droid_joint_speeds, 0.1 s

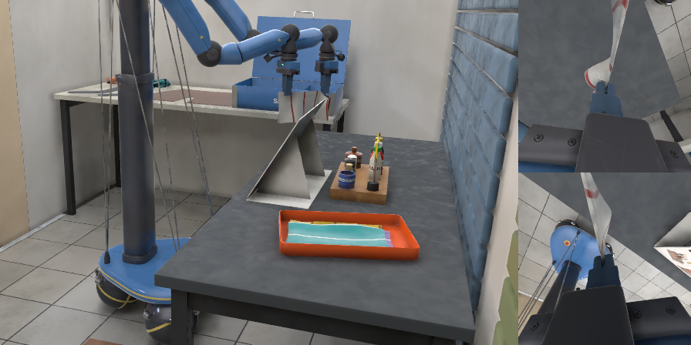R joints -33 26 85 0 -111 -12, 501 54 244, 0 0 -100, 71 -71 0, 2. L joints -3 34 70 0 -104 -132, 632 187 243, 0 0 -100, -71 70 0, 2. Torso joints 837. Base. Camera 927 -2060 568, -23 93 -29, 97 25 4

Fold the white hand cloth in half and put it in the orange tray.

[0.01, 0.00, -0.01, 0.00, 0.00, 0.00, 0.98, 0.00, 0.01, -0.02, 0.00, 0.01, 0.00, 1.00, 0.000, -0.296, -0.017, -0.21]
